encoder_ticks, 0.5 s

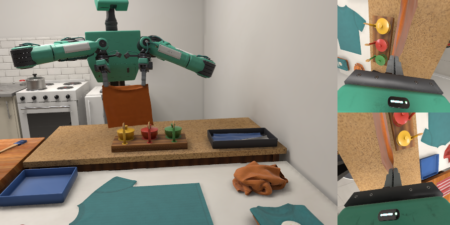R joints 87 32 -83 141 -107 99 31, 395 -80 275, 34 5 -94, 91 -25 32, 2. L joints 67 37 -61 136 69 -105 162, 443 107 275, 29 -13 -95, -92 25 -32, 2. Torso joints 752. Base. Camera 1938 -164 503, -94 25 -25, 27 96 -3
3041,2408,1102,3649,827,3173,2396,2,2810,2472,1350,3593,2828,853,3887,2,752,0,0,2048

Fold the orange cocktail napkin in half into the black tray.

3043,2408,1103,3657,828,3176,2403,0,2812,2469,1350,3600,2828,849,3895,0,752,95,78,2221
